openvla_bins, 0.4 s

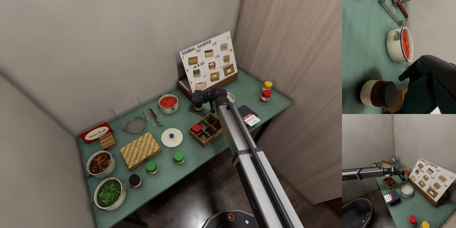R 182 -83 1023, 22 9 97, -96 -13 23, 40, tips 15 7 122, 15 88 122, 6 36 87, -8 32 78, -18 32 70. Base. Camera 847, -11 -62 -77

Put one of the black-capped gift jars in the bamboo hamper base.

130 134 136 128 128 128 108 128 128 128 128 128 128 128 128 128 128 128 128 128 128 128 128 128 128
